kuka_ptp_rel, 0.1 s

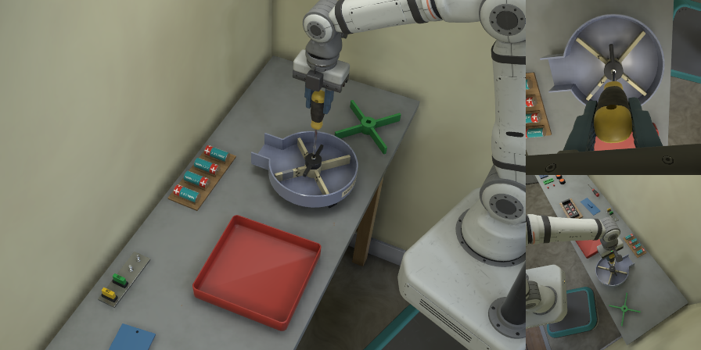R joints -14 10 110 0 59 85, 493 110 264, 0 0 -100, -94 -33 0, 31. Torso joints 487. Base. Camera -209 954 1268, 48 -46 -75, -69 -72 0

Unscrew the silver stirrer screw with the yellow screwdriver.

PTP_REL {A1 -0.35, A2 0.13, A3 -0.16, A4 -0.52, A5 0.16, A6 -12.21}
GRIP(0.0)
